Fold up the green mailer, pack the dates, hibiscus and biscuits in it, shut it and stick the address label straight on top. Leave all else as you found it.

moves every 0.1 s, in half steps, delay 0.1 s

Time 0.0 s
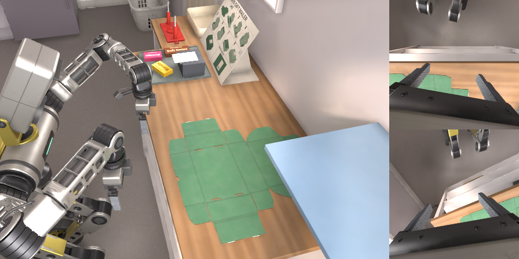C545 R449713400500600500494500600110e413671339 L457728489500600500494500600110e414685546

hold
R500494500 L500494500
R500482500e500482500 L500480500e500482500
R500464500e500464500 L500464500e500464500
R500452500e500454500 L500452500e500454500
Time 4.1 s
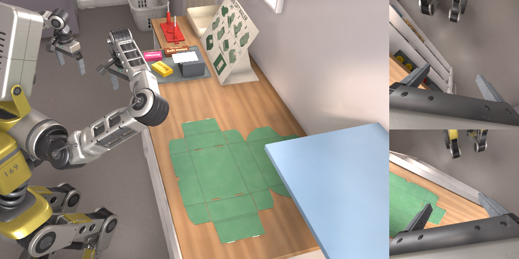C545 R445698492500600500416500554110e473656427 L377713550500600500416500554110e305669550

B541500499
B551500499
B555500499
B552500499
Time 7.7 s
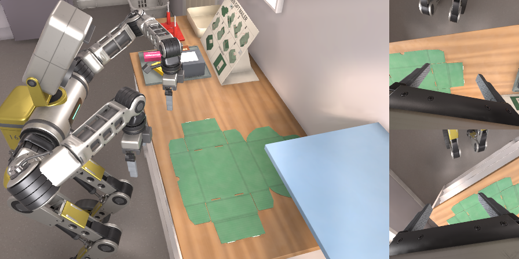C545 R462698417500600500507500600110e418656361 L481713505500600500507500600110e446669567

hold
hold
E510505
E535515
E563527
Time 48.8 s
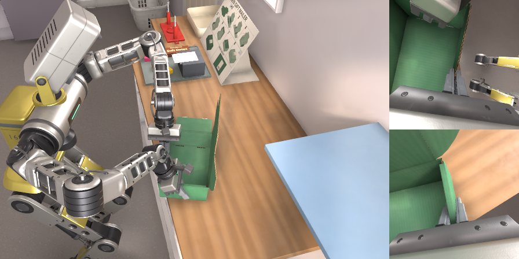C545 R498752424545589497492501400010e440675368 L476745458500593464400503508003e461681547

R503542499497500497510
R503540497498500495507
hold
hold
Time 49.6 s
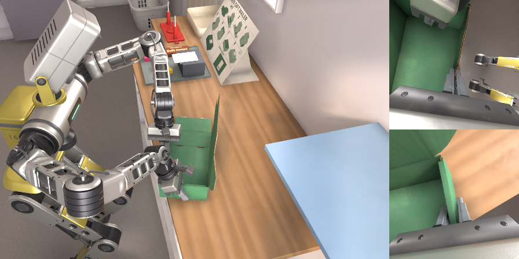C545 R497753424543590498493501400017e440675368 L476745458500593464400503507003e461681547

hold
hold
R507540494
R507526494
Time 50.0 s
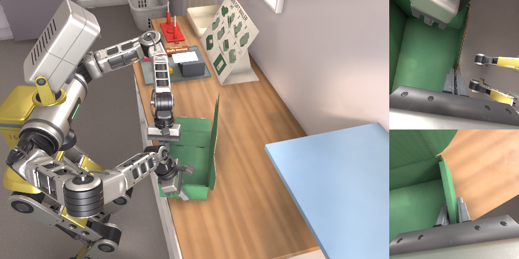C545 R497753424542591498494501400017e440675368 L476745458500593464400503507003e461681547

R507510494
R509492495
R509486495
hold
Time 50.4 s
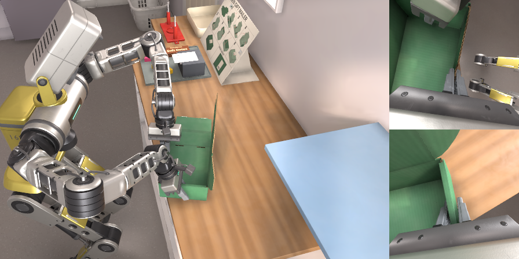C545 R498751424544590497492500400017e439675368 L477744458499593464400502507003e461681547

hold
hold
R500500500
hold
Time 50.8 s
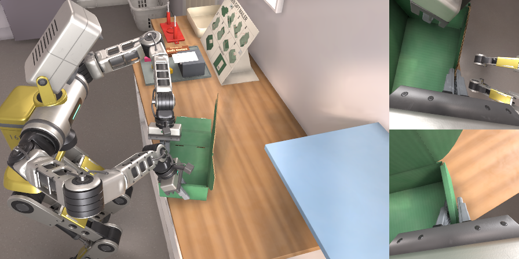C545 R498751424546589496492500400017e439675368 L477744458499593464400502508003e461681547

hold
hold
R500500500500500500483 L500500500500500500527
hold
hold
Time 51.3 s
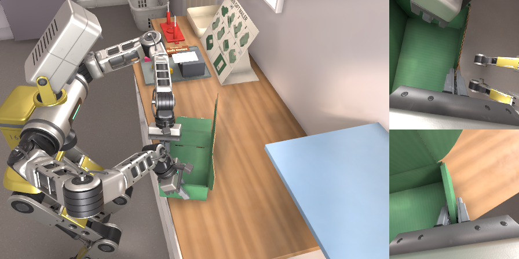C545 R498751424546589496492500400009e439674368 L477744458499593464400502508028e461681547

hold
L499496502
L499464513
L498430525
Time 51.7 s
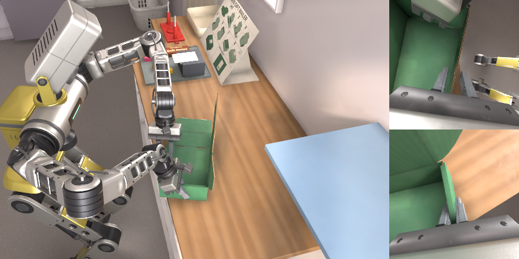C545 R498751423546588496492500400009e439675368 L477741459499593464400502508030e460680548

R500500500 L497426544494496500500
L498446560488494502496
L500476578483492504500
L500496587479492504490e439530602
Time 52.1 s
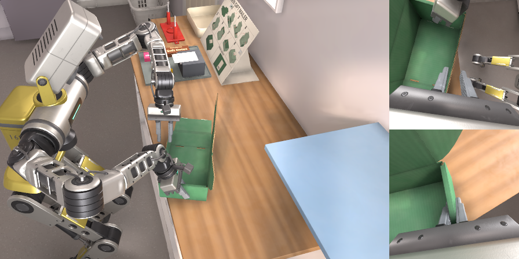C545 R498751423547588496492500400009e439675368 L476729471500590457400502503026e453679563

L499506591477490503500
L499508589475490502493
L499514589478488501500
L502524583480488500489
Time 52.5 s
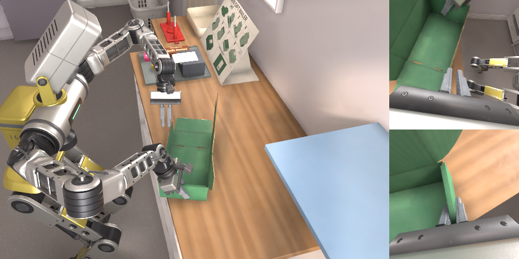C545 R498751424547588496492500400009e439675368 L476730488502582443400501497011e440685579

L501550555485492500500
L500572526
L505554509
L514522504
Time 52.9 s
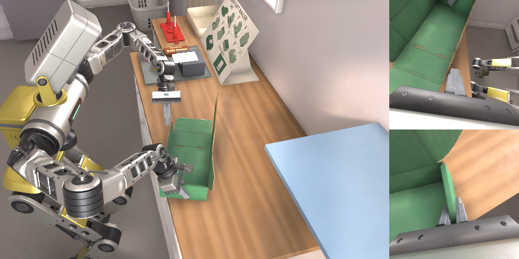C545 R498751424547588496492500400009e439675368 L476742498505577436400500492000e428695589

L530504500500500500500
L543500496500504500500
L550498489500510500500e542490472
L548498479500516500500e549492466
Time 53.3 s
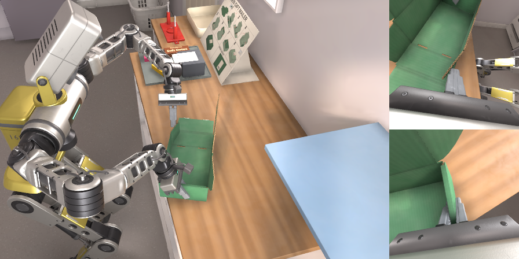C545 R498751423547588495490500400009e439675368 L484743497503577436400500496000e434694585

L541498470501518498500
L533498462500518500500
L524498454500518500500
L515500450500520500500
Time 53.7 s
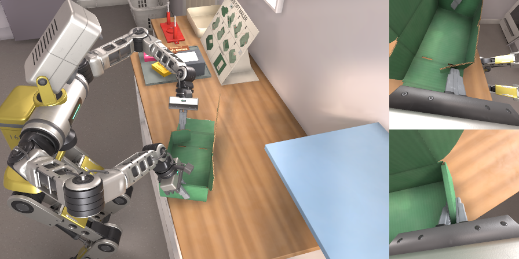C545 R498751423546588495490500400009e439674368 L492742489493577436400499510000e445694576

L503500451501518498500
L493500454501518498500
L485500459498516499500
L481500464498516499500
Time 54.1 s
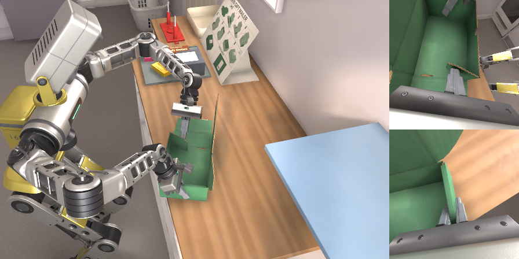C545 R498751423546588496492500400009e439674368 L491742480485577438403500523000e452695568

L476500470500514500500
L473500476500512500500
L475502483500510500500
L479502489500508500500
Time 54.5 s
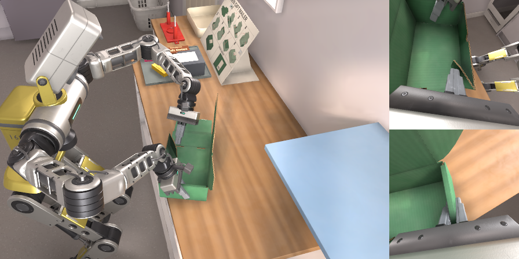C545 R498751423547588496492500400009e439674368 L486742475480577439405500531000e454695566

L485502494
L496494498499500502500
L509462508495492502500e490486513
L524430521490482502500e481476525
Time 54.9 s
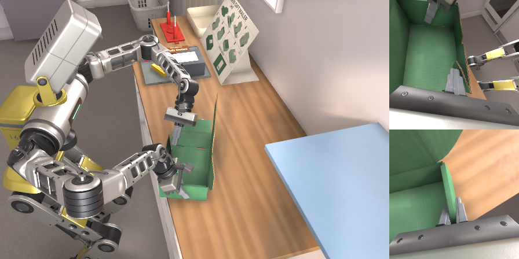C545 R498751424546589496492500400009e439675368 L484741474478576439406500533000e454695565

L542442544488478503500e476488531
L558474564488480503500e476508531
L567496574488482502500e477518529
L562502570488484502500e482514521
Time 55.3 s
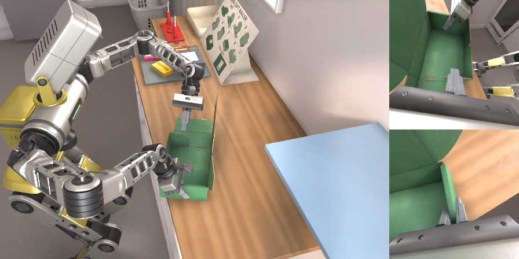C545 R498751424547588496492500400009e439675368 L494731484487570430402500519000e449693571

L538504544493490501500
L515504517
L502500501
hold
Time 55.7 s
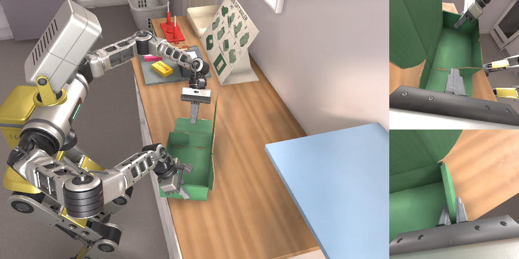C545 R498751424547588496492500400009e439674368 L501732492491567426401500513000e447695574

hold
hold
L529502530496492500500
L558508557493484501500
L575522564493484501500
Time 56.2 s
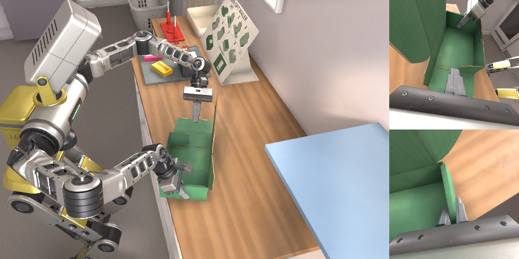C545 R498751423547588496492500400009e439674368 L507733498495565424400500507000e447697575

L577534548498486499500
L579542523500490500500
L575542497500494500500
L549532456500502500500
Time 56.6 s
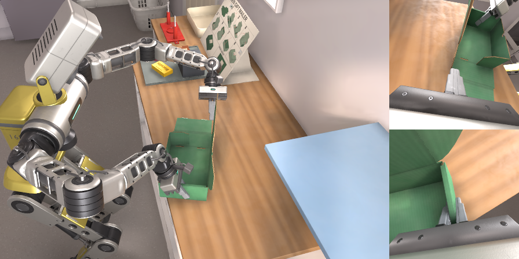C545 R498751424547588496492500400009e439674368 L522739504500564423400500500000e451700569

L520518428501510498500
L497506445501510498500
L485502483
L472500505500498500500
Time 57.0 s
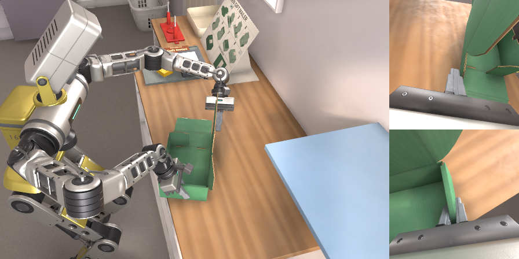C545 R498751423547588496492500400009e439674368 L525743494496564423400500505000e458703558

L458498506500496500500e466488555
L449498498500488500500
R500500500500502500500 L449496487500482500500
L454496476500480500500
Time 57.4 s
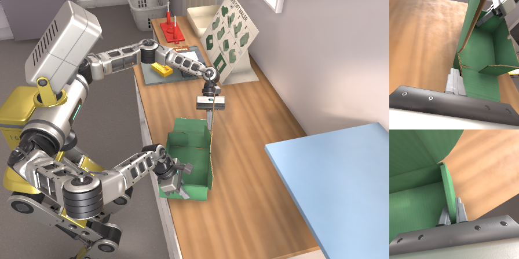C545 R498751424547588497493500400009e439675367 L516743494501564423400500498000e453701567

L460496466500478500500
L468498458500478500500
L476498455499480502500
L485498453499480502500
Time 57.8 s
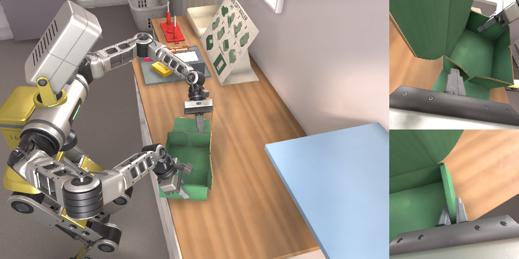C545 R498751424547588496492500400009e439675368 L508742485515564425402500480000e447698575

L496500453500482500500
L506500455500482500500
L515500461500482500500
L518500467500484500500
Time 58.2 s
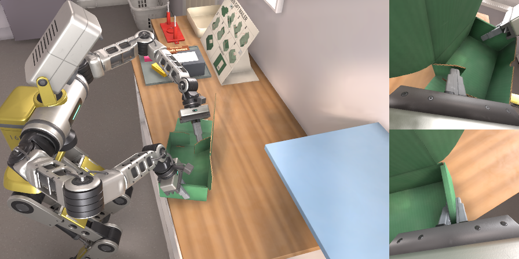C545 R498751423547588496491500400009e439675368 L508742477524564428405500468000e449694572

L521502472500486500500
L519502480500488500500
L517500485500490500500
hold
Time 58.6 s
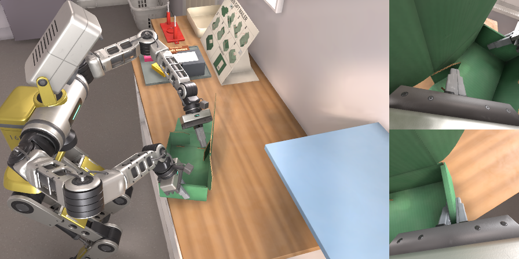C545 R498751423547588496491500400009e439675368 L513742471532564431409500458000e453690566

L503494499
L493464510
L485434524e476468527
L481440551e462476545
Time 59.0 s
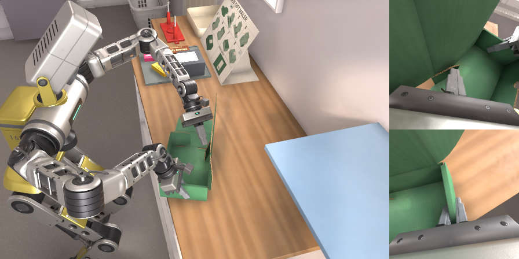C545 R498751424547588496491500400009e439675368 L512735473533564431409500458000e451686568

L479466576
L478486588
L479494591
L481504592
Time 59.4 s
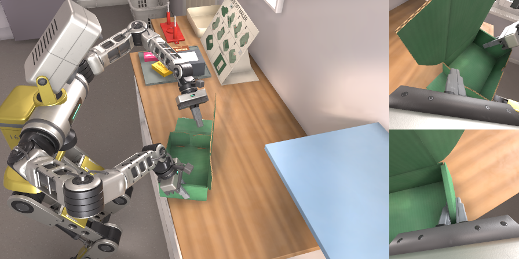C545 R498751424547588496491500400009e439675368 L507730491533564431409500458000e439688581

L483512591498500499500
L487524588494500498500
L490534585493500497500
L492540581493500497500
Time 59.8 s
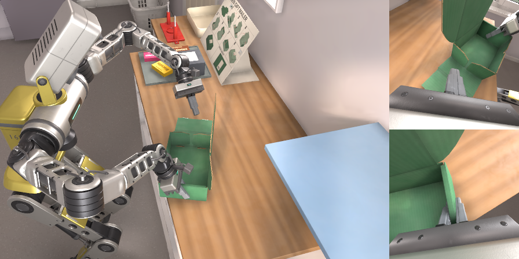C545 R498751424547588496491500400009e439675368 L504734508533562429409500458000e429693588

L492544581493500497500
L494544582493500497500
L494540576493500497500
L496524546
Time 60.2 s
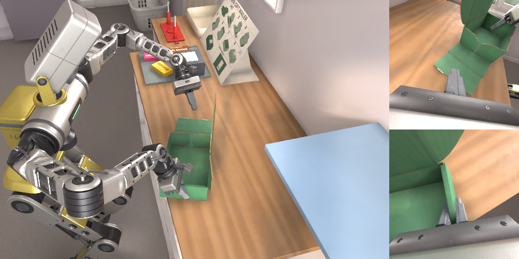C545 R498751424547588496491500400009e439674368 L503744527535556425410500457000e417699594

L497510516
hold
hold
R501500498504500500500 L500512496
